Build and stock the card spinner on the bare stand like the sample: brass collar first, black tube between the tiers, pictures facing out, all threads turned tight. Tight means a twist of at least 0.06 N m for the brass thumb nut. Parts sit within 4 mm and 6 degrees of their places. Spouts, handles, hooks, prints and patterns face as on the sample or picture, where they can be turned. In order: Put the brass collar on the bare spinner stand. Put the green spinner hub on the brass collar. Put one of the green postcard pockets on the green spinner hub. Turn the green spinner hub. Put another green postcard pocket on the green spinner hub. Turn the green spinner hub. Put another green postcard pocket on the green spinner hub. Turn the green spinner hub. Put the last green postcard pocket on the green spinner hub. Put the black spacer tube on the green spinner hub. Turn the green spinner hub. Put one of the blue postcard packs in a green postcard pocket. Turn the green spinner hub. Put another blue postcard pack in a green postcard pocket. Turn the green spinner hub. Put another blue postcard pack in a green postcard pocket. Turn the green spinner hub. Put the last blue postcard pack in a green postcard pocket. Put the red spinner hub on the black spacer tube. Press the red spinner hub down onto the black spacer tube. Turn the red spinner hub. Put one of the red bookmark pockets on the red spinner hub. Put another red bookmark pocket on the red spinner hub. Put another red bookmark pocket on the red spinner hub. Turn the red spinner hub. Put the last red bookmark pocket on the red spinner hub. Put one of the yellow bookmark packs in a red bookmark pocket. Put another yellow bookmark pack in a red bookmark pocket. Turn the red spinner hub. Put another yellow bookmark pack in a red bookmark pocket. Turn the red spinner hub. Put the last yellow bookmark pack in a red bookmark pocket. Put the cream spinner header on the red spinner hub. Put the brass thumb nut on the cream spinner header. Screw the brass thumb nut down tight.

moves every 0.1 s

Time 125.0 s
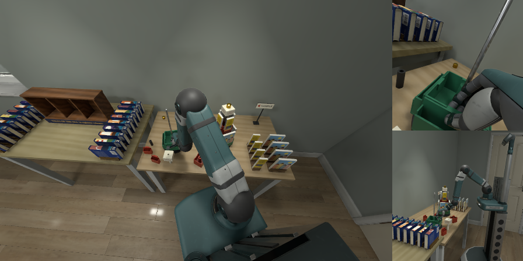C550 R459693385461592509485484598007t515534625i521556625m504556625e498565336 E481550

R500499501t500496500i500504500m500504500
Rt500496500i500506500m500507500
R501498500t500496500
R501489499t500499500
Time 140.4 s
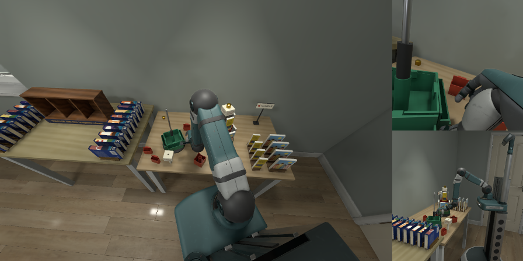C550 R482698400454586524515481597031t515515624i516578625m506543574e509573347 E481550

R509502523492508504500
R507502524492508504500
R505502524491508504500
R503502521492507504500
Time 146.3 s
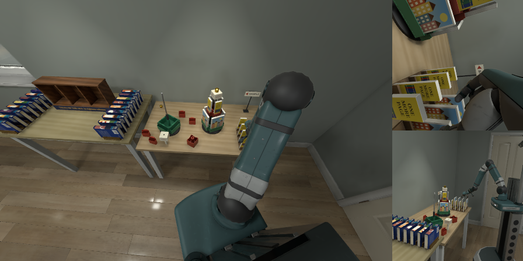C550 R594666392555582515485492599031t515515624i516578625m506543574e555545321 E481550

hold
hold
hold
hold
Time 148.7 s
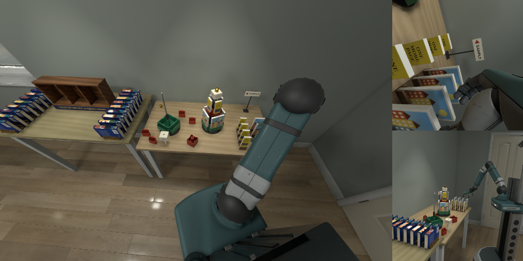C550 R618668390557582506501493600049t515517625i521581626m504580625e565549321 E481550

R520500497500503500500t500509500i500488500m500488500
R510500498500502500500t500500499i500498500m500499500
Rt500506499i500495499m500498499
Rt500501500i500497500m500499500
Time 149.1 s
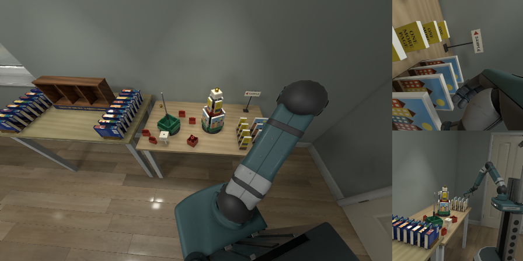C550 R623668389557582504504493600035t515523624i521573625m504573625e567550321 E481550

Rt500506499i500494499m500496499
Rt500498500i500499500m500499500
R501501500t500504500i500498500m500499500
R503509499t500500501i500499500
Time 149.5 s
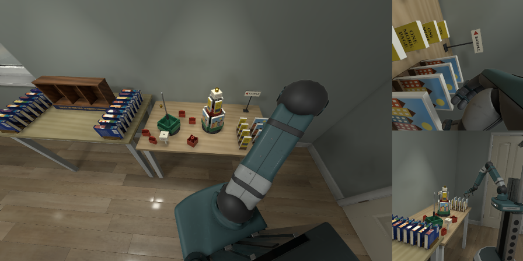C550 R623668389557582504504493600028t515526624i521568625m504570625e568550321 E481550

R504517498500501500500t500506499i500496499m500498500
R503522498t500499500i500501500m500501500
R502522499i500501500m500499500
R500519499i500502501
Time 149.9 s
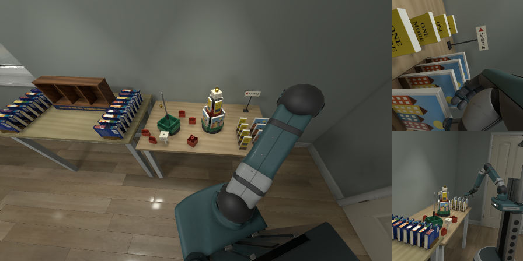C550 R625676388557582503505493600026t515528624i521567625m504569625e571555325 E481550

R500515499
hold
R500502500
hold
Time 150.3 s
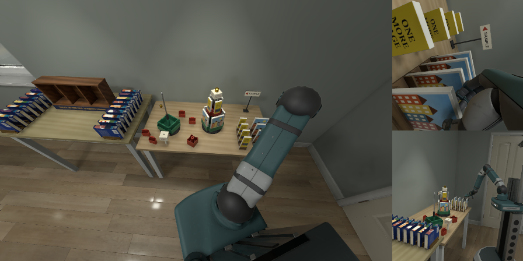C550 R625680388557582503505493600027t515526624i521568626m504568625e573558327 E481550

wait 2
Ri500498500
Rt500504501i500494500m500496501
hold
Rt500505500i500494500m500495500
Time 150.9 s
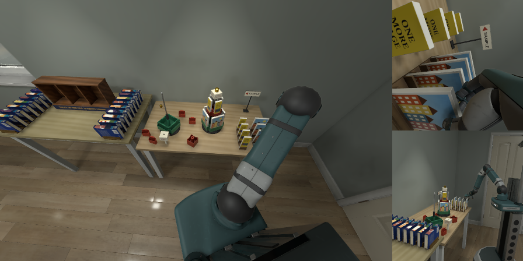C550 R625680388557582503505493600021t515529625i521564626m504565626e573558327 E481550

Rt500506500i500494500m500494500
Rt500506500i500494500m500494500
Rt500505500i500494500m500494500
Rt500501499i500498499m500494499
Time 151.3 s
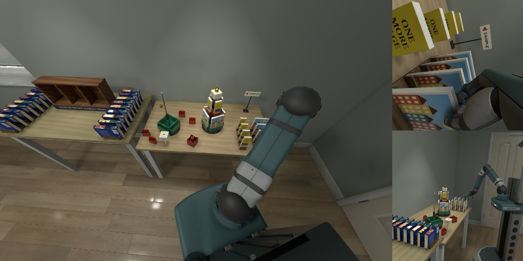C550 R625680388557582503505493600010t515534625i521558626m504559626e573558327 E481550

Rt500504499i500497499m500499499
Rt501511497i499494498m500498499
Rt501517495i499491497m500497498
Rt501519494i499488496m500495498
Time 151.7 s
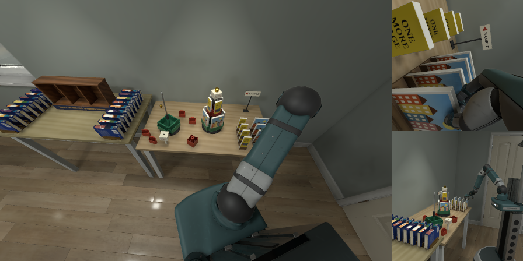C550 R625680388557582503505493600007t515535625i521557626m504558626e573558327 E481550

Rt502517494m500494497
R500493500t502517494i499488495
R500481500
R499465502
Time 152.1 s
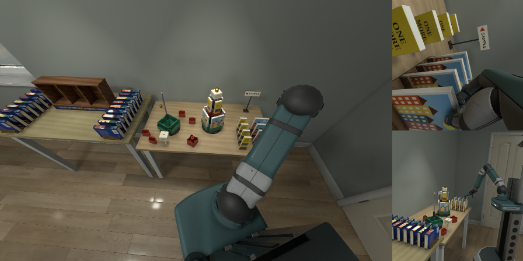C550 R625675388557582503505493600007t515535625i520557626m504558625e571556325 E481550

R496450504500499501500
R492441507500498501500
R486438509500497501500
R478440509500496501500
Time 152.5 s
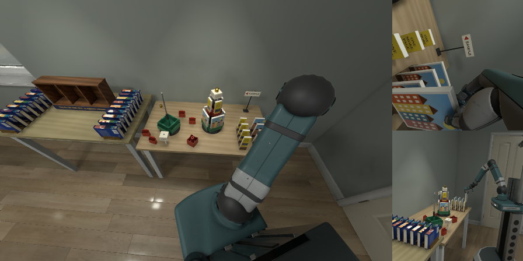C550 R620651391556583505502493600007t515535625i520557626m504558625e561543314 E481550

R470443508500495501500
R460450506500493501500
R452458505500492501500
R445469505500490501500
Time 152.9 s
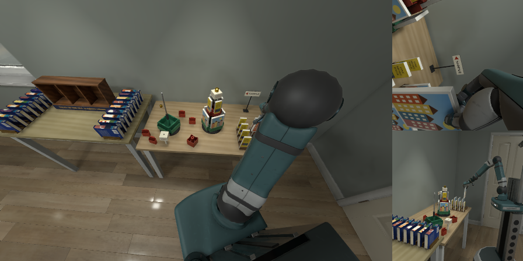C550 R603631394554583511492493599007t515535625i520557626m504558625e548534300 E481550

R439479505500489501500
R436491505500488501500
R434500506500487501500
R433509506500487502500
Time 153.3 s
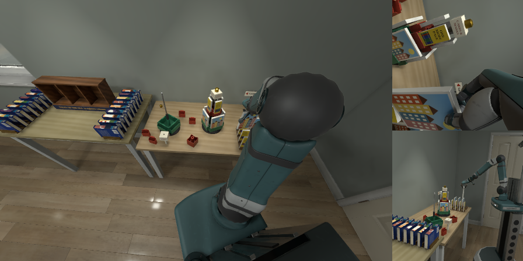C550 R577628396551584520474493596007t515535625i520557626m504558625e539531292 E481550

R434515506500487502500
R434519506500486502500
R435521506500486501500t500517494
R435523505500486501500
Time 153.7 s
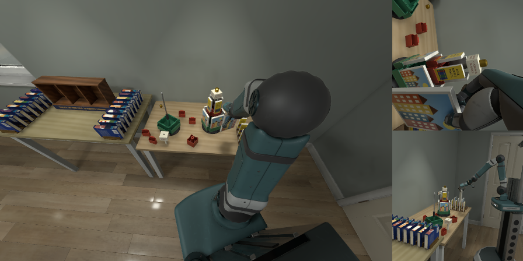C550 R551636398545585529456492590007t515535625i520557626m504558625e536531293 E481550

R435525505500486501500
R435525507499486502500
R435525508499486502500
R436524510500487502500
